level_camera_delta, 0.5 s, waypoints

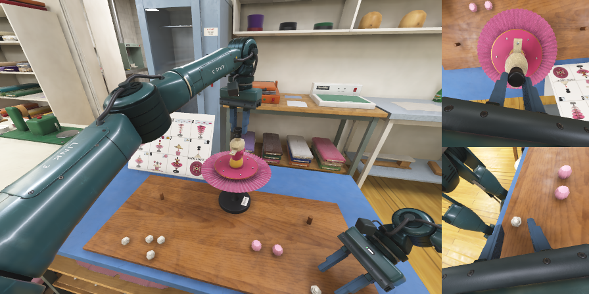R 258 466 207, -73 67 -17, -22 1 98, 42. L 56 212 499, 1 100 -1, -85 2 52, 26. Base. Camera 527, 0 48 87, 100 0 0

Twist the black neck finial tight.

R500500500 L499500500500501500512 B500500500
